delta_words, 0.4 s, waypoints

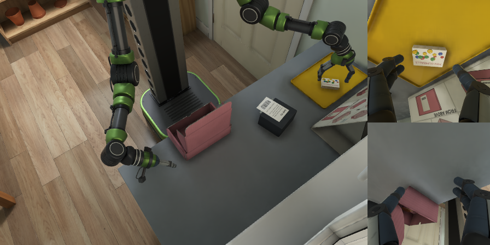R -193 1059 441, 28 94 21, -95 24 21, 98, tips 0 -58 146, 12 57 147, -12 57 147. L 593 1070 840, -4 98 -17, 97 0 -24, 99, tips 0 58 146, 12 -57 146, -12 -58 147. Base. Camera 1845, -8 86 51, 100 9 0

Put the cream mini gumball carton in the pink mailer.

R right 0 close 1t500500500i500500500m500500501 L right 1 down 34 away 1 tipaway 0 close 15t500492500i500509500m500508500 B500500500
